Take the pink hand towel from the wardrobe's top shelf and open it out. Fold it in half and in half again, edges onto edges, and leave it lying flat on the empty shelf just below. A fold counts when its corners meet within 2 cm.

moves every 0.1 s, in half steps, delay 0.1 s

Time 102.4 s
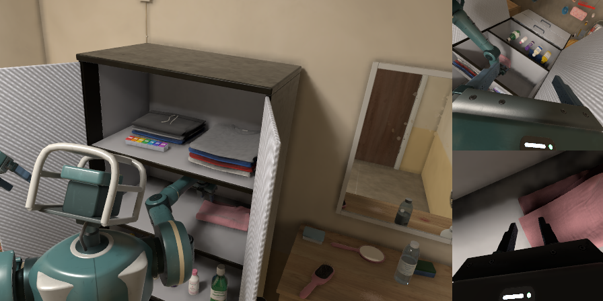C524 R492728617517589541591502458044e450685526 L353646487553578533416544532110e299647412

R496500501501496498500
hold
R500500500
R500502500
R499516502499494502500
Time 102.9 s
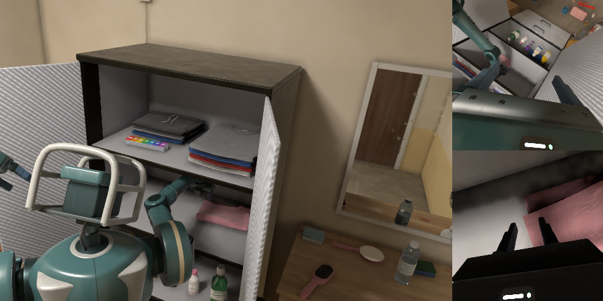C524 R491728617517589542592500462044e450685526 L353646487553578533416544532110e299647412

R497532501501486504500
R498542499500484506500
R498544499498486506500
R498536499
R500526500500498500495
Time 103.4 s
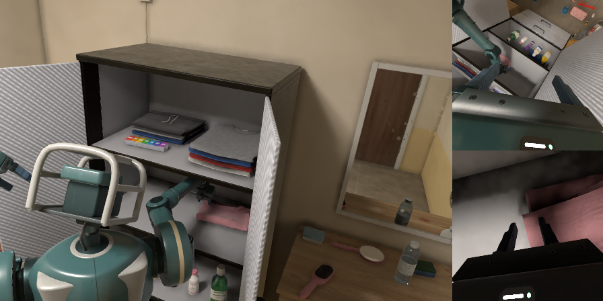C524 R491737617509590543596503472044e452688526 L353646487553578533416544532110e299647412

R503514499
R505506497500500500489
R507504498
R505504497499500502493
R508504496
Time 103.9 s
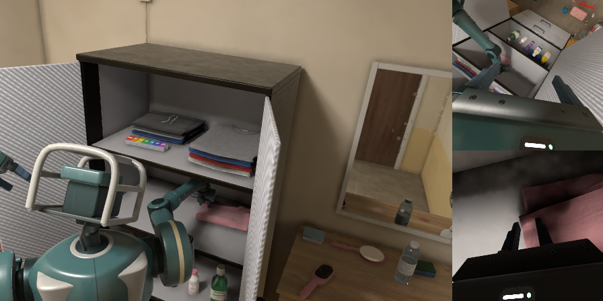C524 R492739617509590543596503472025e452689526 L353646487553578533416544532110e299647412

R507504498499500502493
R509504499
R507504498500500500492
R509504497
R509504497500500500494
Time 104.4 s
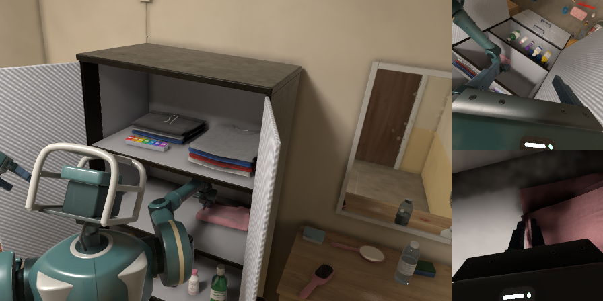C524 R494739616509590544596504472011e453689526 L353646487553578533416544532110e299647412

R509504497498500499494
R509504497
hold
R504500499
R506484502503502499490
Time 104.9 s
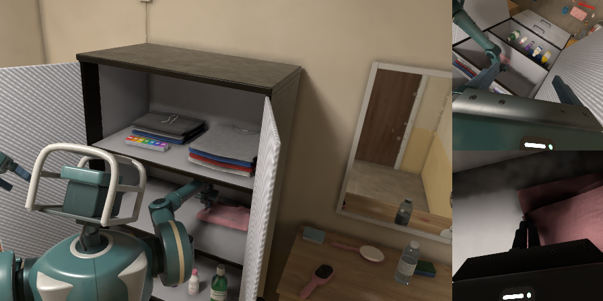C524 R495739616509590543596503473005e453689526 L353646487553578533416544532110e299647412

R511464505506502495500
R510456507506502494500
R506462506504502493500
R503478505
R501492503
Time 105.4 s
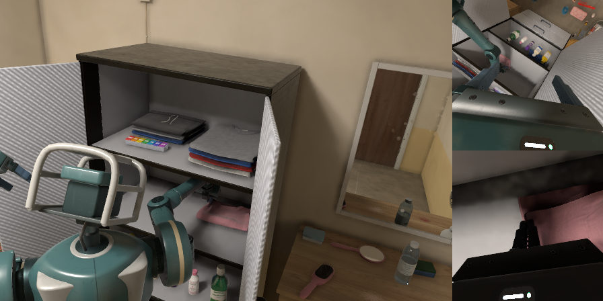C524 R497731617513588546596500471004e452686527 L353646487553578533416544532110e299647412

hold
hold
hold
R512504516505504497500
R522508532509508497500
